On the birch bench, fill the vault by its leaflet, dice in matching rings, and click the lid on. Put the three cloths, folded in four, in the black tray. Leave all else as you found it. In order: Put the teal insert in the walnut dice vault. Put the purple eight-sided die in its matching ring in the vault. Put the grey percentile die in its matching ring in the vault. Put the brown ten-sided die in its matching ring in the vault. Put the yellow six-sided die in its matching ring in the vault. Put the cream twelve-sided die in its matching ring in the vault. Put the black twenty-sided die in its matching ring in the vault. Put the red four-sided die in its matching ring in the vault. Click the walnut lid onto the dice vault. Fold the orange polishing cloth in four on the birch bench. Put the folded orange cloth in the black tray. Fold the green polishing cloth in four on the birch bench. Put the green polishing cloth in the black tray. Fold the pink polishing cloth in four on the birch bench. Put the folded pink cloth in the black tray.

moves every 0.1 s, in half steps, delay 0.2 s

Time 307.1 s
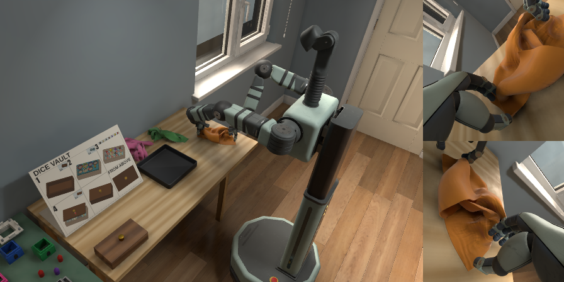C538 R552790633500600499466501594041t513513604i518566605m503566605r490567602e578683627 L507790639500600500465500406034t513484605i520437605m505437605r491466556e530705567

R502510499501502502500 L502510496
R502508499 L503510498
R502508499500500500500 L503510498
R503508500 L503508498
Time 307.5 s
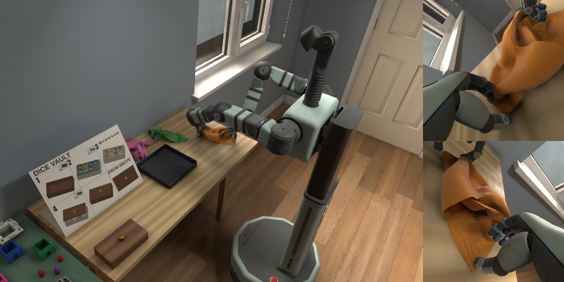C538 R551793633500600500466500594041t513513604i518566605m503566605r490567602e578685627 L507792638500600501465501406034t513484605i520437605m505437605r491466556e530707566

hold
R502500499
hold
hold
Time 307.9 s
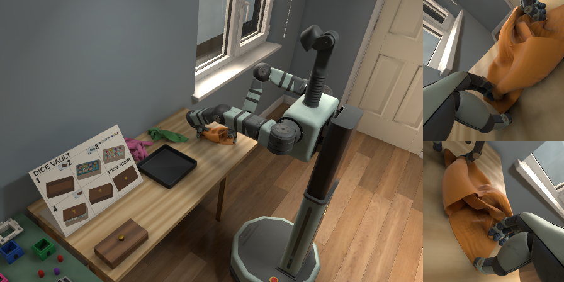C538 R551794633500600500466500594041t513513604i518566605m503566605r490567602e577686627 L507794638500600501465501406034t513484605i520437605m505437605r491466556e530709566

hold
R502502499 L503500498
R503504500 L503504498
R503504500 L503506498
R502504499 L502504499
L503504498
